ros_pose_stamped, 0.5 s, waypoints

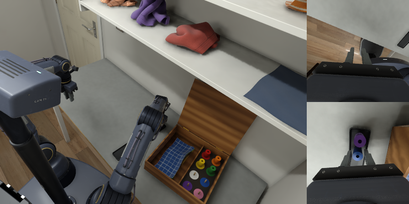R 605 -122 836, 0 0 -100, -13 -99 0, 39. L 361 318 1042, 0 0 -100, 0 -100 0, 23. Base. Camera -142 -393 1835, 65 28 -70, 48 -87 10
right_pose: {position: {x: 0.6048, y: -0.1218, z: 0.8358}, orientation: {x: 0.998, y: -0.067, z: 0.000, w: 0.002}}
right_gripper: {position: 0.0385}
left_pose: {position: {x: 0.3613, y: 0.3178, z: 1.0416}, orientation: {x: 1.000, y: -0.001, z: 0.000, w: 0.000}}
left_gripper: {position: 0.0229}
base: {forward: 0.0000, left: 0.0000, turn_left: 0.000}

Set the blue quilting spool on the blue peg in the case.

right_pose: {position: {x: 0.6046, y: -0.1213, z: 0.8362}, orientation: {x: 0.998, y: -0.067, z: 0.000, w: 0.002}}
right_gripper: {position: 0.0265}
left_pose: {position: {x: 0.3614, y: 0.3178, z: 1.0416}, orientation: {x: 1.000, y: -0.001, z: 0.000, w: 0.000}}
base: {forward: 0.0000, left: 0.0001, turn_left: 0.000}
